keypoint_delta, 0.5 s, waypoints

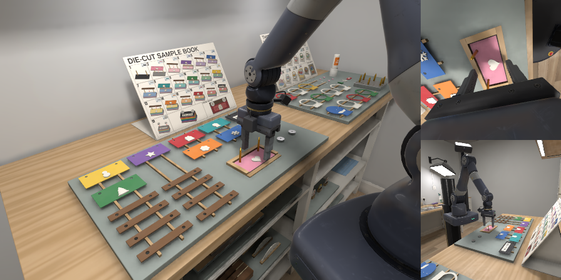R 121 378 597, 0 100 0, 68 0 -73, 67. Base. Camera 428, -1 50 87, 100 2 0

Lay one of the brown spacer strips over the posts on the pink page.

R463458461526500471474500527 B500500500
